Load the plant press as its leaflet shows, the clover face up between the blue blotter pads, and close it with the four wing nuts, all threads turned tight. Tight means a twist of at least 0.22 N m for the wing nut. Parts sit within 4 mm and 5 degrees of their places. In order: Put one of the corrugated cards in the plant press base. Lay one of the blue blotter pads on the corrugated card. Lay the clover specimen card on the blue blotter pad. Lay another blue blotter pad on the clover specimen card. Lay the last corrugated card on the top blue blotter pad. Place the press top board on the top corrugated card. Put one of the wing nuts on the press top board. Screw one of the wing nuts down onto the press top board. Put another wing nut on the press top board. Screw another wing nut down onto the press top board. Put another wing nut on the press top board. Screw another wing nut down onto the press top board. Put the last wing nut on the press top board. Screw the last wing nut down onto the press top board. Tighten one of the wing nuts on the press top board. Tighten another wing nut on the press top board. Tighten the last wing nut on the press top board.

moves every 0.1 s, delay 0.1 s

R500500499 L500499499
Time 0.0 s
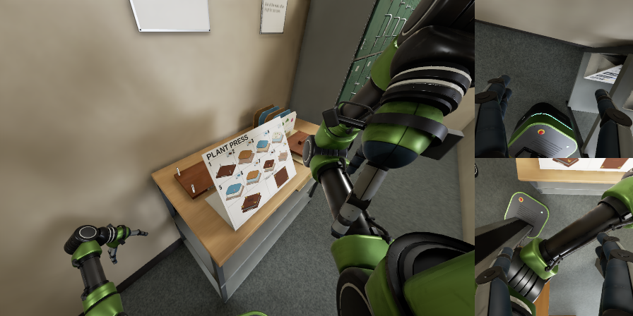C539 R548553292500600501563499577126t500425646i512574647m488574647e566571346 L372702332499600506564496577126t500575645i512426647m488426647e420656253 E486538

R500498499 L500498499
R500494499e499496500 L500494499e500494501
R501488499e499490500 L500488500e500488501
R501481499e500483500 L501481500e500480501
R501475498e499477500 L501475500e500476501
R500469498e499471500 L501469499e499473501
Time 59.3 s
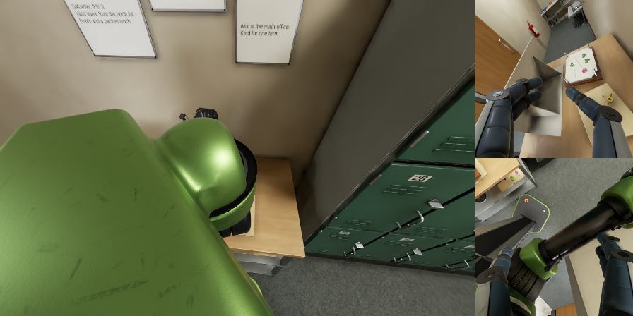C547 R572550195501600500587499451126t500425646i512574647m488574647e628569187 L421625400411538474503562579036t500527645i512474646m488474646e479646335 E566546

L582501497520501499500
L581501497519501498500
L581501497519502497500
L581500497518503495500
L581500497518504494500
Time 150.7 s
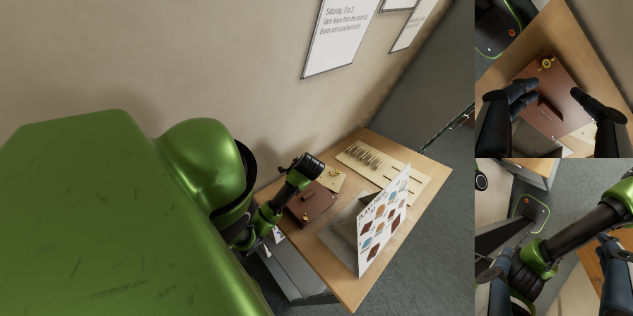C547 R572550195501600500587499451126t500425646i512574647m488574647e628569187 L567656357501600500520500598048t500534646i512469647m488469647e507657299 E566546

L568489535499510500500
L568494535499510499500
L568503535499510500500
L568511534500510499500
L568518534500510500500
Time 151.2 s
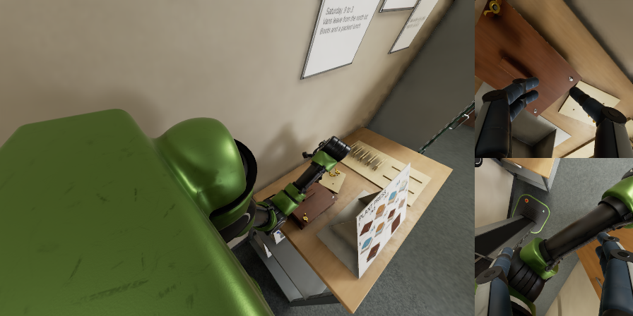C547 R571550195501600500587499451126t500425646i512574647m488574647e628569187 L596654372499600498534502594047t500533645i512469647m488469647e529646314 E566546

L567522534500509499500
L565523533500509499500
L561523531500509499500
L551519526500508499500
L539515520500506499500
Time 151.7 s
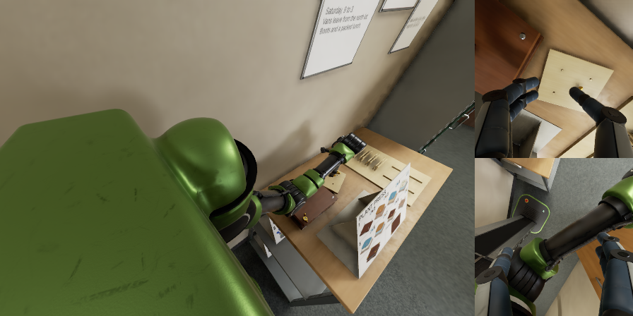C547 R571550195501600500587499451126t500425646i512574647m488574647e627569186 L623663386497600497546504588047t500533645i512469647m488469647e545630324 E566546

L523509512
hold
L502502501
hold
hold
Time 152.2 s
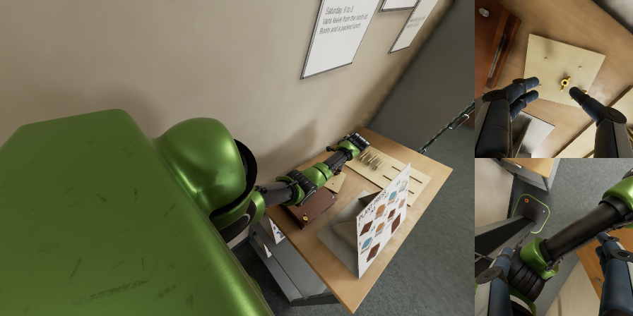C547 R571550195501600500587499451126t500425646i512574647m488574647e627569186 L631666390498600497550504587047t500533645i512469647m488469647e552619329 E566546

hold
L498499500
L496499502 B500500498
L494499503500499500500 B500501496
L491499505 B501501494
L488499507500498500500 B501501492
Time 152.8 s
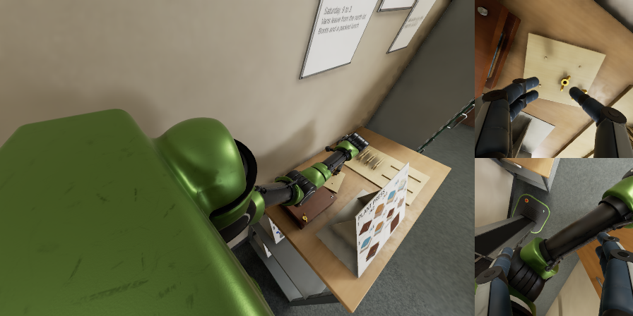C547 R571550195501600500587499451126t500425646i512574647m488574647e627569187 L630666391498600497550503587047t500533645i512469647m488469647e552620329 E566546

L485500510500497500500 B501501490
L482500511500497500500 B501501488
L479499512500497499500 B501501486
L477498514500497499500 B501502484
L474499515500496500500 B501502482
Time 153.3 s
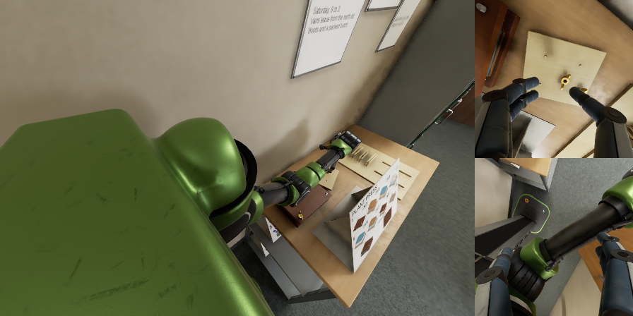C547 R571550195501600500587499451126t500425646i512574647m488574647e628569187 L624666396499600497546503589047t500533645i512469647m488469647e548623330 E566546

L472499516500495500500 B501502481
L470500517500495500500 B501502480
L468499518500495500500 B502502479
L465500518500495501500 B502502478
L464499518500494500500 B502503477
